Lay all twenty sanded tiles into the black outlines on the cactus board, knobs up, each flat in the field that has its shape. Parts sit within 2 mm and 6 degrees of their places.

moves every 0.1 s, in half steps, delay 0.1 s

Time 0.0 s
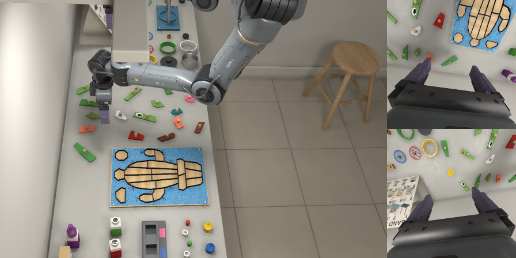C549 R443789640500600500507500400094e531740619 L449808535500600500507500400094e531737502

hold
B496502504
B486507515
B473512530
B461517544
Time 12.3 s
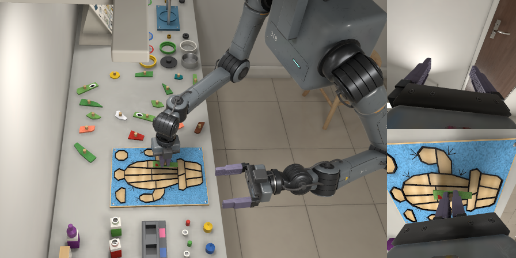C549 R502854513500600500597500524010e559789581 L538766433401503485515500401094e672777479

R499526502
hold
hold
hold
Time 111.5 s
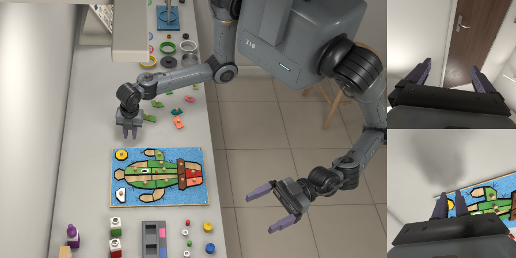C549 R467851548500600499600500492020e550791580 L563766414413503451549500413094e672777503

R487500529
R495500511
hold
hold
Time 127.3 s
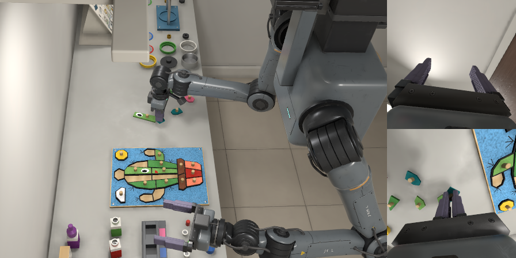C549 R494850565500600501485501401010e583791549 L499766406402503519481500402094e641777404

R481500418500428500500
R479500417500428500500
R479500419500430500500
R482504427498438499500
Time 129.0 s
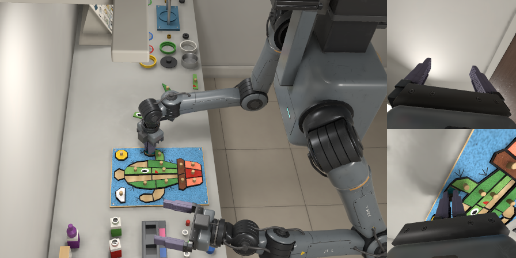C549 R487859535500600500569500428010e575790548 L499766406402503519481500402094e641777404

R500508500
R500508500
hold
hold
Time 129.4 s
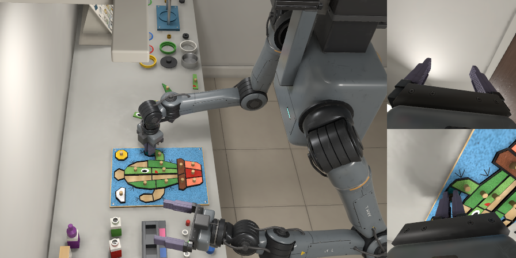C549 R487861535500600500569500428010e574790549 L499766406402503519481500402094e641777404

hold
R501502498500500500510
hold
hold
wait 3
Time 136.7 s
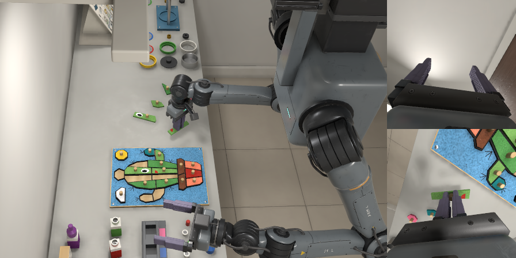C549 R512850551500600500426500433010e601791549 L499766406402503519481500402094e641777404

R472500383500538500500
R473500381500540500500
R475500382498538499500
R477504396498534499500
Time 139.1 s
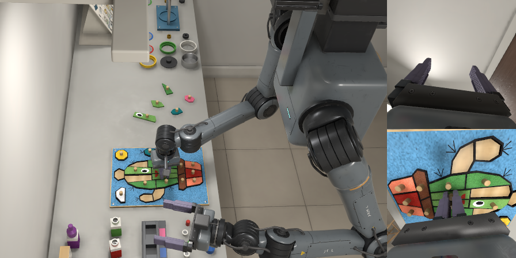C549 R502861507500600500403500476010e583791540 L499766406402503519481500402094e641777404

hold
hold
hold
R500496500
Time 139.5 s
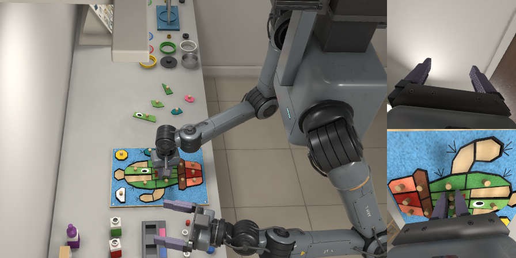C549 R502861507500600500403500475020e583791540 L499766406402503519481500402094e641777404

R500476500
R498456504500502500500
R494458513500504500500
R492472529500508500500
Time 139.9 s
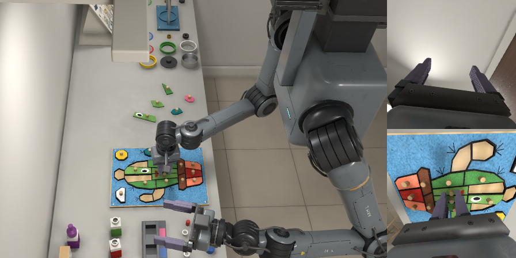C549 R501854509500600500403500477020e582791544 L499766406402503519481500402094e641777404

R487484551498514499500
R481490575500520500500
R476494592500526500500
R473498604500530500500
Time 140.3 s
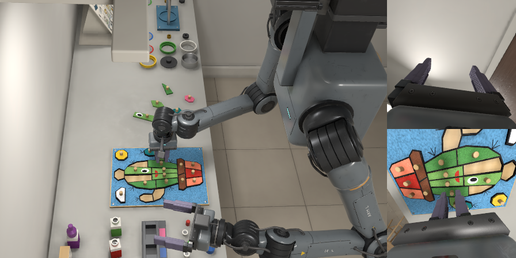C549 R497851524500600500400500491020e582791546 L499766406402503519481500402094e641777404

R472500605500530500500
R471500607501530498500
R470500609503530499500
R470500609502530501500
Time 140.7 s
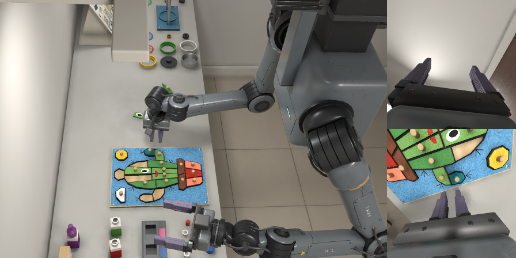C549 R492851544501600499401501511020e580791547 L499766406402503519481500402094e641777404

R471498607502530501500
R472500605500528500500
R473510602500526500500
R476520590502526501500e461490509
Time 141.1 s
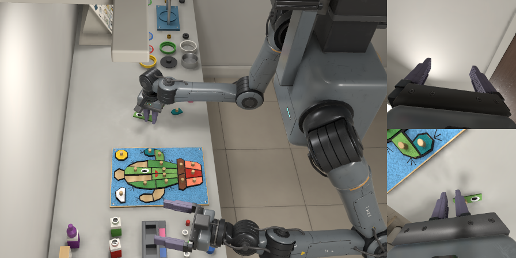C549 R485852571500600499406501535020e569789549 L499766406402503519481500402094e641777404

R482530566502520501500e469492506
R490534544500512500500
R494524519500506500500
R498508506
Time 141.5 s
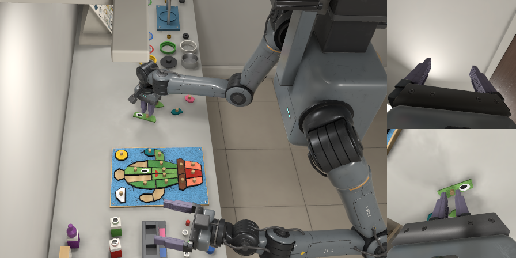C549 R482858582500600499411501545020e563787550 L499766406402503519481500402094e641777404

hold
hold
R500512500
R501524498
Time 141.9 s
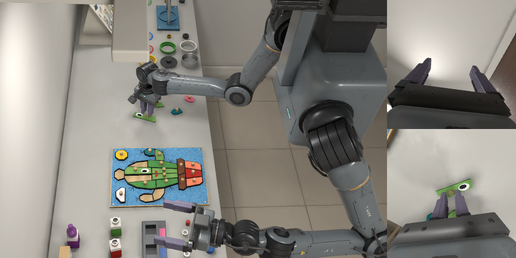C549 R482859582500600500411500545020e563787550 L499766406402503519481500402094e641777404

R502524496
R500520500
R499512502
hold
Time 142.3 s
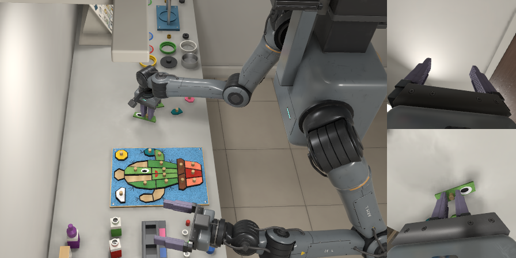C549 R482863581500600500411500545020e562787549 L499766406402503519481500402094e641777404

hold
R501500498500500500479
hold
hold
hold
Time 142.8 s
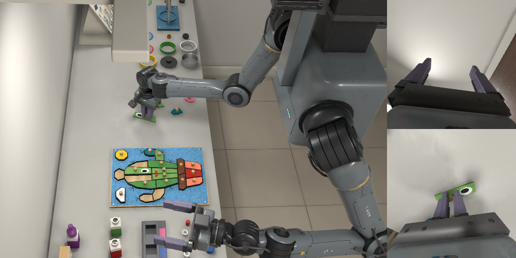C549 R482863581500600500411500545011e562787549 L499766406402503519481500402094e641777404

hold
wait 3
R499474502
R500450500500498500500
R500448496500492500500
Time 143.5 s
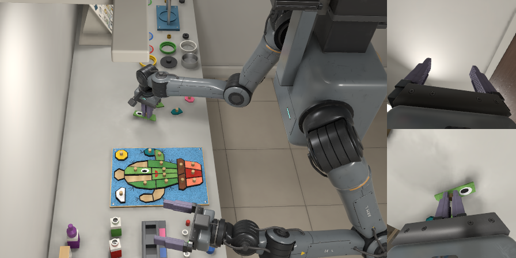C549 R482858581500600500411500545010e564788550 L499766406402503519481500402094e641777404

R499458487500482500500
R497468472500466500500
R497476462500452500500
R496488453500440500500
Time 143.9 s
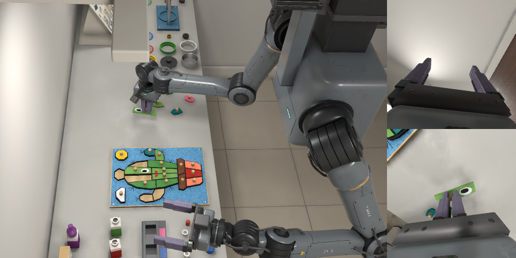C549 R482850576500600500402500522010e567789552 L499766406402503519481500402094e641777404

R496498448500432500500
R497500446498430499500
R495500446498430499500
R495500446500430500500
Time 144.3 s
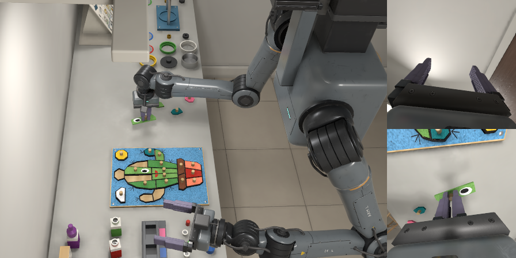C549 R481850564500600500405500470010e570789550 L499766406402503519481500402094e641777404

R495500446500430500500
R497500446500430500500
R495500446498430499500
R495500446498430499500
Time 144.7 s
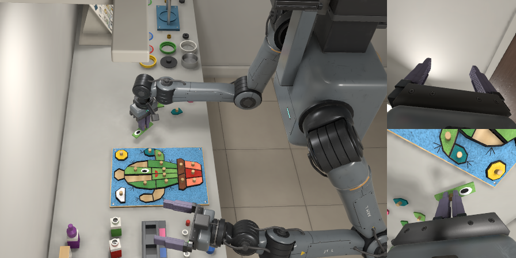C549 R480850552500600500434500425010e570789548 L499766406402503519481500402094e641777404

R495500446500430500500
R497500446500428500500
R497500446500430500500
R495500446498430499500
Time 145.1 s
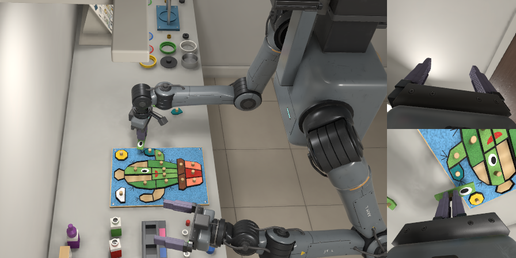C549 R479850542500600501476501403010e570789547 L499766406402503519481500402094e641777404

R495500446498430499500
R495500446500430500500
R497500446500430500500
R495500446498430499500
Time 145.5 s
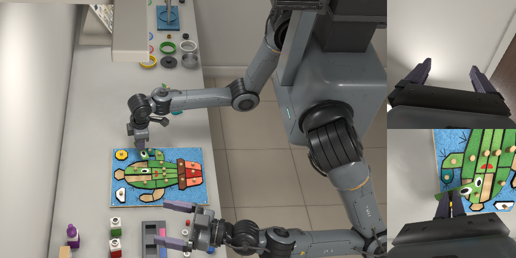C549 R478850528500600501536501407010e566788545 L499766406402503519481500402094e641777404

R495500446498430499500
R495500446500430500500
R494500447500430500500
R494498447498430499500
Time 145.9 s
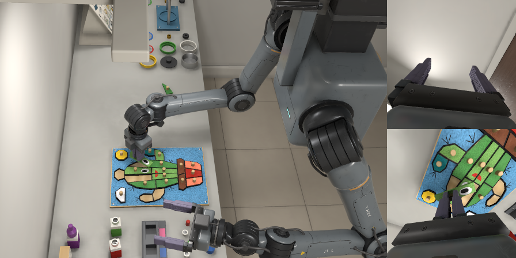C549 R477850516500600501579500439010e561787543 L499766406402503519481500402094e641777404

R494498447498432499500
R496504453500438500500
R498508460500450500500
R499512473498466499500
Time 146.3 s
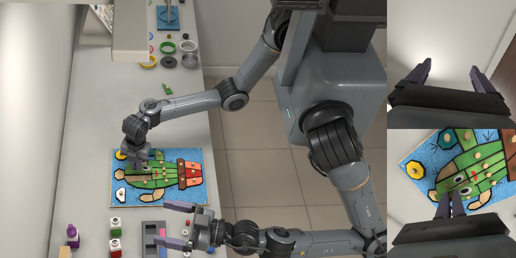C549 R476850507500600501597500477010e556785541 L499766406402503519481500402094e641777404

R500518485498480499500
R501532494499492502500
R500540500
R499526502500500500500
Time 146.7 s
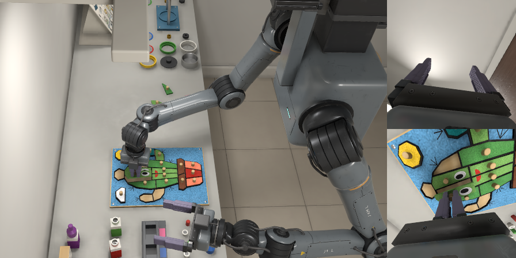C549 R476857504500600500600500490010e552783542 L499766406402503519481500402094e641777404

hold
R500500500
hold
hold
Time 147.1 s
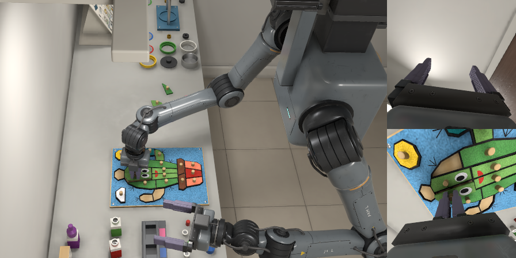C549 R476858504500600500600500490010e551783543 L499766406402503519481500402094e641777404

hold
R500504500
R502510501
R502510501
R500508500
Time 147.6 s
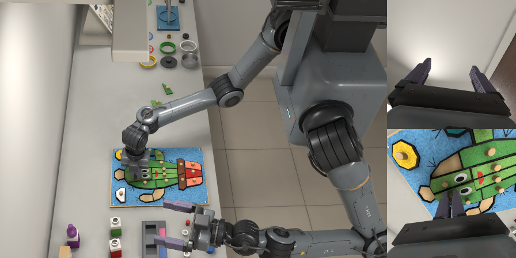C549 R477859504500600500600500490010e551782543 L499766406402503519481500402094e641777404

R500508500
R500510500
hold
hold
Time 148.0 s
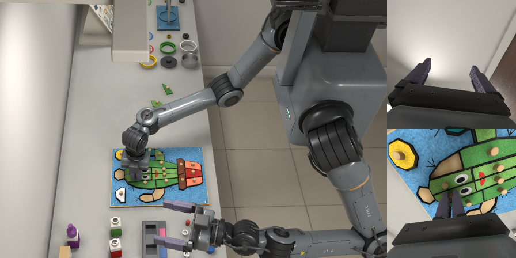C549 R476861504500600500600500490010e551782543 L499766406402503519481500402094e641777404

R502502501500500500510
hold
hold
hold
hold
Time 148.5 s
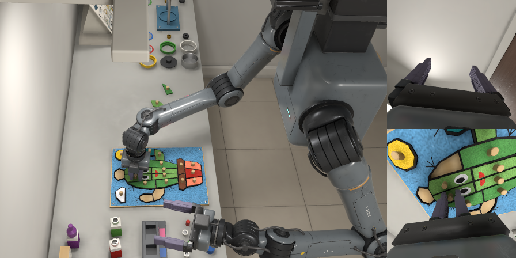C549 R477861504500600500600500490020e551782543 L499766406402503519481500402094e641777404

hold
R499498502
R499476502
R499454502
R505456509500502500500
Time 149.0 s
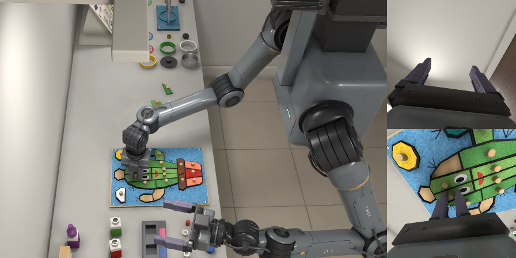C549 R477856505500600500600500490020e552783542 L499766406402503519481500402094e641777404

R511470524500504500500
R524482550500508500500
R534488573500512500500
R542494590500514500500
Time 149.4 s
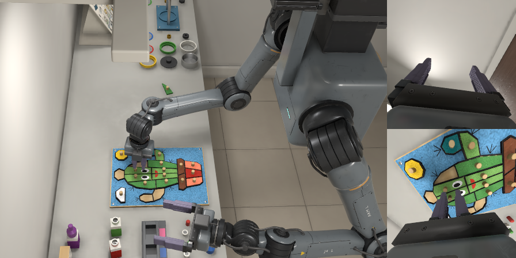C549 R481851515500600500599500484020e562787544 L499766406402503519481500402094e641777404

R546498600501516498500
R548500606501516498500
R546502605500516500500
R549502604500516500500
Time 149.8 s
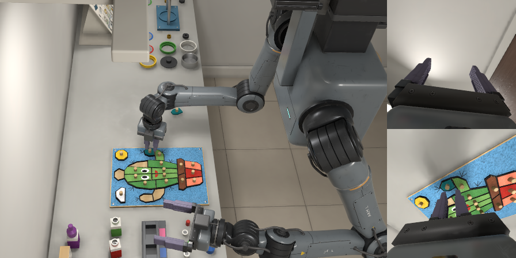C549 R492851537500600499596500473020e575790545 L499766406402503519481500402094e641777404

R549500604502516501500
R547500603503516499500
R546500605501516498500
R547500603500516500500
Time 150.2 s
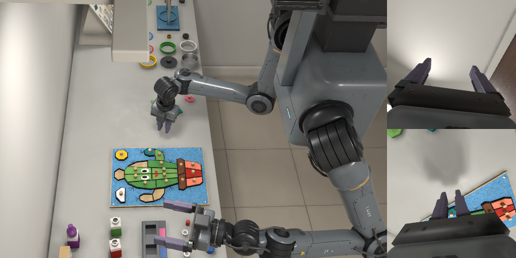C549 R502851560500600500592500461020e584791544 L499766406402503519481500402094e641777404

R547500603500516500500
R548500606501518498500
R546500605502518501500e492500508
R547500603502516501500e489500515
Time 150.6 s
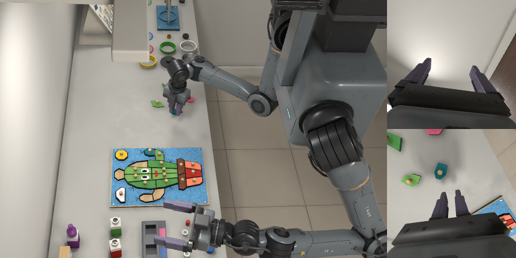C549 R513851583500600500586500449020e585791544 L499766406402503519481500402094e641777404

R547500603501516498500e489498521
R545508598501516498500e496498533
R540520589500514500500
R532530568502510501500
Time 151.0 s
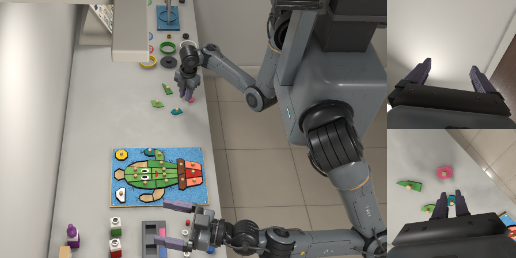C549 R521852602500600500580500441020e583791548 L499766406402503519481500402094e641777404

R520534544502506501500
R511522520
R502508505500502500500
hold
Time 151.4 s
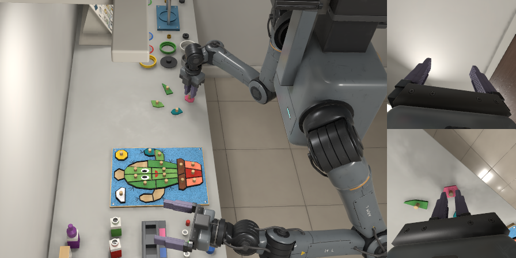C549 R526858611500600500578500437020e588791558 L499766406402503519481500402094e641777404

hold
R498510499
R496522498
R498524499
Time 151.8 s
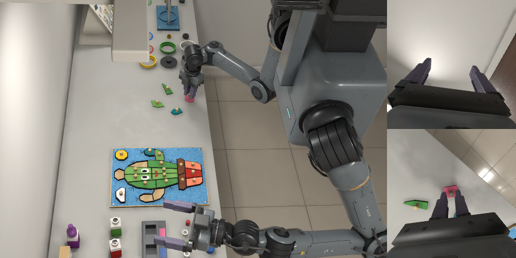C549 R525860611500600500578500437020e589790560 L499766406402503519481500402094e641777404

R500520500
R500512500
hold
hold
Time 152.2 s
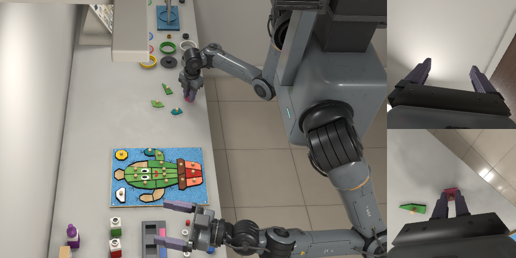C549 R525863611500600500578500437020e591790562 L499766406402503519481500402094e641777404

R498500499500500500479
hold
hold
hold
hold
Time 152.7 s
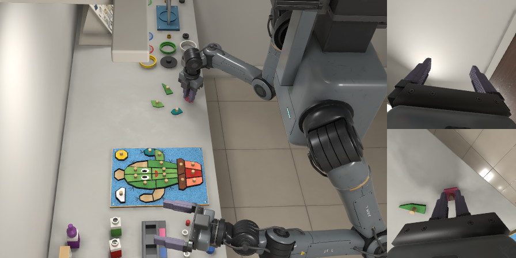C549 R525863611500600500578500437011e591790562 L499766406402503519481500402094e641777404

hold
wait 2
R500474500
R499450497
R491450485500502500500
